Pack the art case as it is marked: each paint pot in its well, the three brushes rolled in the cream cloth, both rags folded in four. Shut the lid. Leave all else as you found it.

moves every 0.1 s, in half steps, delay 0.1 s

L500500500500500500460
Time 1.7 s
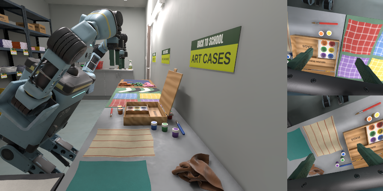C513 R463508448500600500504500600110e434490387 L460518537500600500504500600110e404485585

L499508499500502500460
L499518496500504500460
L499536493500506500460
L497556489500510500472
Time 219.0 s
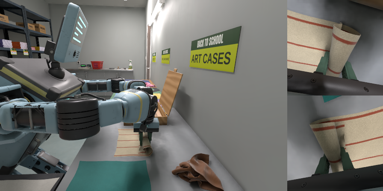C513 R502598408497599512400498493027e459536339 L502598434500599488600501507030e458544504

hold
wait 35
R501500499500500497507 L500500500501500496497
R501498499500500492500 L501500499500500492500
R501496499501502484507 L501498499500500486500
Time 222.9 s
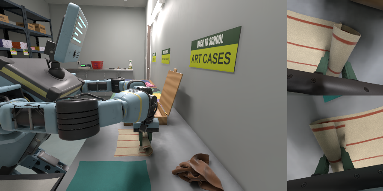C513 R502598408499599512400500493028e459536338 L502598434502599488600499507029e458544504

R501494499501502479500 L501498499503500480500
R503492497501500476500 L500496497503500477500
R501492499503500475500 L500496497501500476500
R501492499503500475500 L501494499503502475500
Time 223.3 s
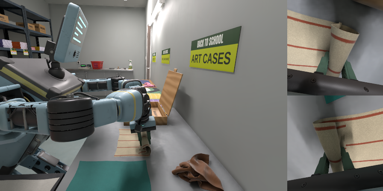C513 R502597407515598513402516493028e457534334 L502597433517598489598484507029e457542507

R501492499501500476500 L501494499503502475500
R501492499501502476500e488486483 L501492499503500475500
R501494499503502475500 L501494499501500476500
R503492500501500473500 L500492500501500476500e496482510
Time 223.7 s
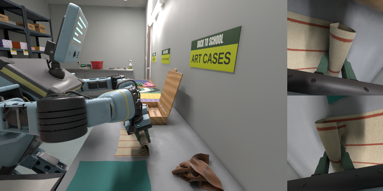C513 R503596407534593514406535494028e454533329 L502596433535593490593465506028e456540510

R503492500500500475500 L501492501503500475500
R500492500501500476500 L501492501503500475500
R500494500501500476500 L500494500501500476500
R501492499503500475500 L501492501500500475500
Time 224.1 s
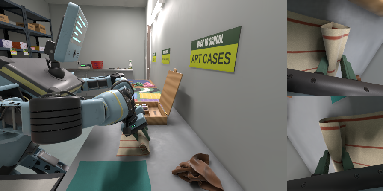C513 R503594407551585515415552494028e452532327 L503594433553585492585448506028e456537511

R500492500503502475500 L501492501503500475500
R501492499501502476500 L501492501503500475500
R501492499500500475500 L500492500503500475500
R500492500501500473500 L500492500501500476500
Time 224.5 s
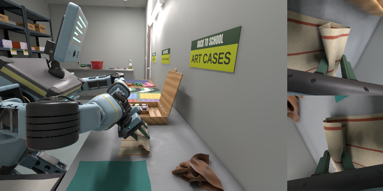C513 R503592407566573516427568495028e452534325 L503592433568573492573432505028e456537512

R500492500503500475500 L501492501501500476500
R501492499501500476500 L501492501503500475500
R501492499501500476500e503510500 L500492500503500475500e501500487
R500492500501500473500 L500492500503500475500e503500489
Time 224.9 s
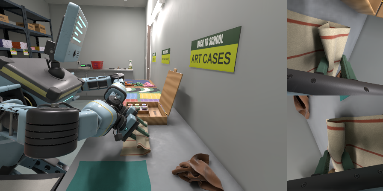C513 R503590407579559517441581496028e451537323 L503591433581558493559419504028e456537511

R500492500501500473500 L500490500501500473500e503502489
R500492500503500475500 L500490500500500475500
R500490500501500476500 L500492500501500476500
R500492500501500476500 L500492500503500475500
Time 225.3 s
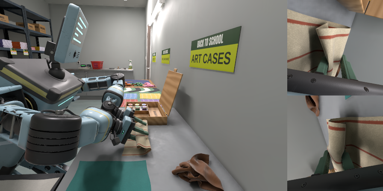C513 R503588407589542518458591497028e452541323 L503589433591542494542409503028e457538509

R500492500503500475500 L500492500503500475500
R499492499501500476500 L500492500501500476500
R497492500500500477500e504516510 L500492500501500479500
R499494501501502482500e506510508 L499494501501500484500
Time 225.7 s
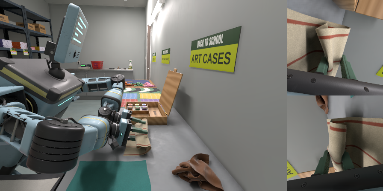C513 R503586407595525519475597498028e452546324 L503587433597524494524403502028e457540506

R500498500503500489500 L499496501500500489500
R500498500500500494500
hold
L500500500
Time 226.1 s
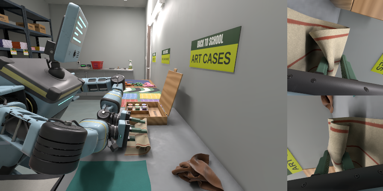C513 R503586407597517518483599499028e453548325 L503586433598517494517402502028e457541504

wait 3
L500500500501500499500
R500500500
hold
hold
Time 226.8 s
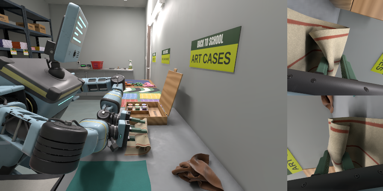C513 R503586407597517518483599499028e453548325 L503586433598517494517401501028e457541504

hold
hold
hold
hold
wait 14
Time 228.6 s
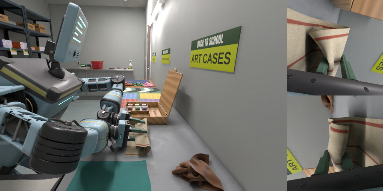C513 R503586407597517518483599499028e453548325 L503586433598517494517401501028e457541504

hold
hold
hold
hold
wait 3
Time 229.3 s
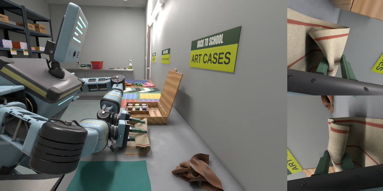C513 R503586407597517518483599499028e453548325 L503586433598517494517401501028e457541504

hold
hold
hold
hold
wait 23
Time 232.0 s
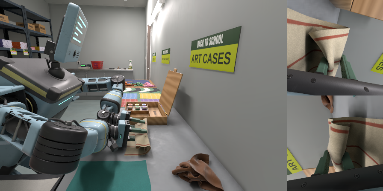C513 R503586407597517518483599499028e453548325 L503586433598517494517401501028e457541504

hold
hold
hold
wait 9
L500500500500500500497
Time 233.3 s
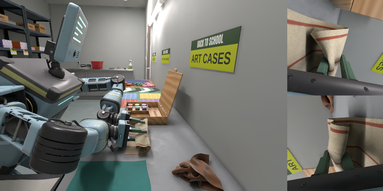C513 R503586407597517518483599499028e453548325 L503586433598517494517401501027e457541504

hold
L500500500500500500497
hold
hold
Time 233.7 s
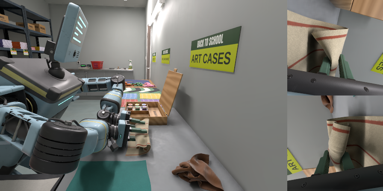C513 R503586407597517518483599499028e453548325 L503586433598517494517401501021e457541504

hold
hold
hold
hold
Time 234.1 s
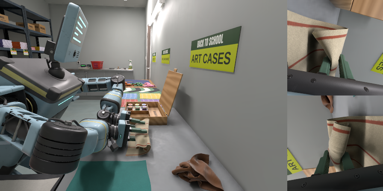C513 R503586407597517518483599499028e453548325 L503586433598517494517401501021e457541504

hold
hold
hold
hold
hold
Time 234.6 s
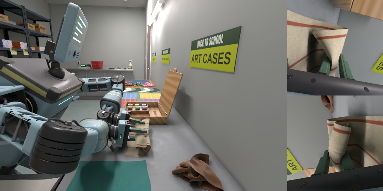C513 R503586407597517518483599499028e453548325 L503586433598517494517401501021e457541504

hold
hold
hold
hold
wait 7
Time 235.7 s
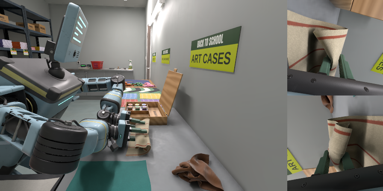C513 R503586407597517518483599499028e453548325 L503586433598517494517401501021e457541504

hold
hold
hold
hold
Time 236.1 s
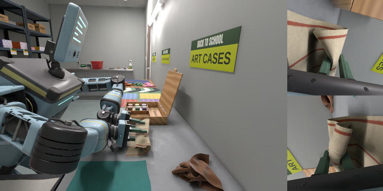C513 R503586407597517518483599499028e453548325 L503586433598517494517401501021e457541504

hold
hold
hold
hold
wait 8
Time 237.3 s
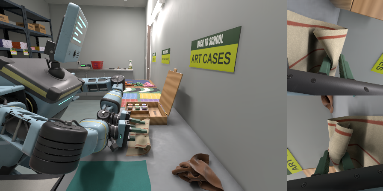C513 R503586407597517518483599499028e453548325 L503586433598517494517401501021e457541504

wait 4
Le500520508
Le499552524
L500500500e495576531
L500500500500500500500e490580527
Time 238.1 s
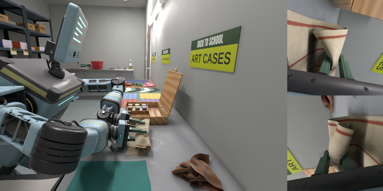C513 R503586407597517518483598499028e453548325 L503586433598517494517402501021e457546507

Le486580523
L500500500e483576517
Le482574513
Le477576509
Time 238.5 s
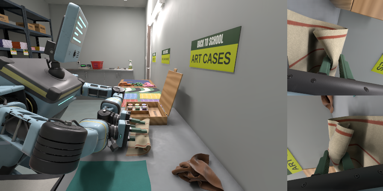C513 R503586407597517518483599499028e453548325 L503586433598517495518402501021e455564512

L500500497e473576505
Le470574499
Le467574496
Le463572492
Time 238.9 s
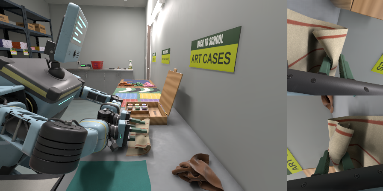C513 R503586407597517518483599499028e453548325 L503586433598517495517402501021e449580513

Le462570488
L501500501500500500500
hold
hold
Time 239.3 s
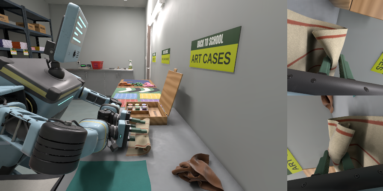C513 R503586407597517518483599499028e453548325 L503585433598517495517401500021e447584512

hold
hold
hold
hold
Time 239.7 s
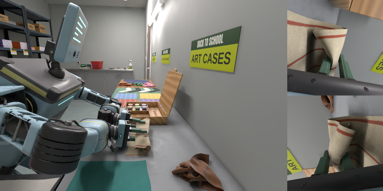C513 R503586407597517518483599499028e453548325 L503585433598517495517401500021e447584513

Le506488500
Le517462503
Le525442503
Le525434500
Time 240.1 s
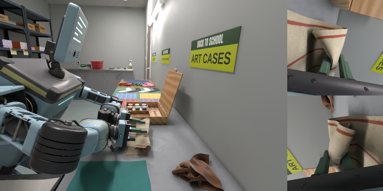C513 R503586407597517518483599499028e453548325 L503585433598516495517401501021e449580513

Le524432495
Le521430493
Le518430487
Le515432484
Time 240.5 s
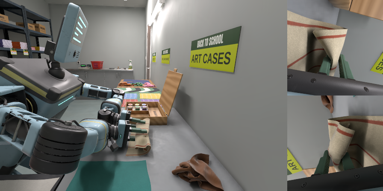C513 R503586407597517518483599499028e453548325 L503585433599516495516401501021e454566512

Le513432481
Le510432479
Le505442477
hold
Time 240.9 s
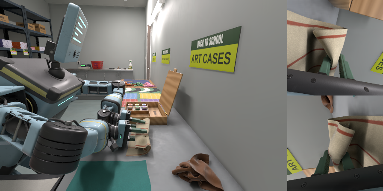C513 R503586407597517518483599499028e453548325 L503585433598516495517401501021e457550508

L500500500
hold
hold
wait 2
Le499518507
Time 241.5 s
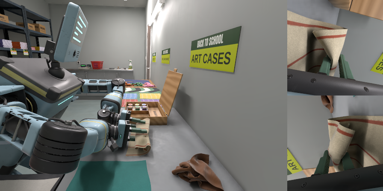C513 R503586407597517518483599499028e453548325 L503585433598517494517401501021e457547507

Le496550518
Le490574524
L500500500e486578520
Le483576514
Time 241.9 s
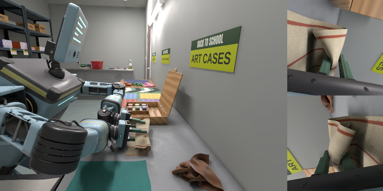C513 R503586407597517518483598499028e453548325 L503585433598517495517402501021e456556510

Le480576512
Le476576507
Le472576503
Le470574499
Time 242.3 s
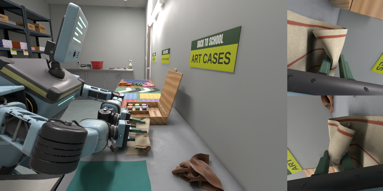C513 R503586407597517518483599499028e453548325 L503585433598517495517401501021e452573513

Le467574493
Le463572489
L500502500
hold
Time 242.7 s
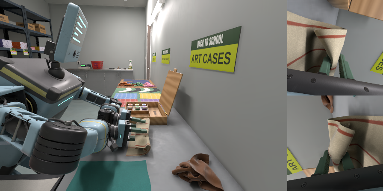C513 R503586407597517518483599499028e453548325 L503585433598517495517401500021e447584512

hold
hold
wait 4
Le508482500
Le520456503
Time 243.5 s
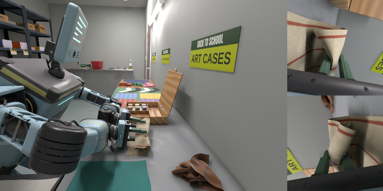C513 R503586407597517518483599499028e453548325 L503585433598516495516401500021e447584513

R500500500 L500500500e527436501
Le527430498
Le524428495
Le520430491
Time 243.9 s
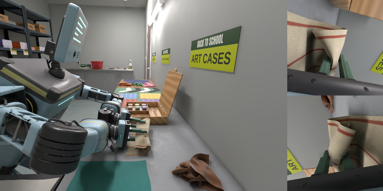C513 R503586407597517518483599499028e453548325 L503585433599516495516401501021e452572513

Le517432488
L500500500501500501500e515430484
Le512428479
Le508430474
